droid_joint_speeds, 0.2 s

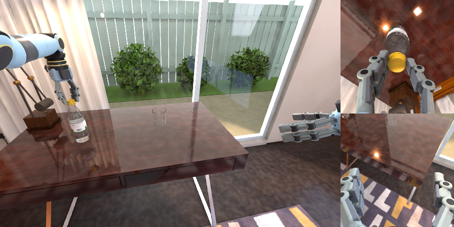R joints 41 -3 62 55 -83 -72, 634 -26 248, 21 84 -50, 97 -25 0, 104. L joints 48 55 30 34 -92 -134, 402 758 216, 0 0 -100, -100 -1 0, 30. Torso joints 522. Head 34 28. Camera 148 52 476, 73 49 -47, 56 -83 0

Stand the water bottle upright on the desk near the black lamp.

[0.00, 0.00, -0.01, 0.00, 0.00, 0.00, 0.00, 0.04, -0.03, -0.12, -0.05, 0.08, -0.04, 1.00, 0.000, 0.00, 0.00]
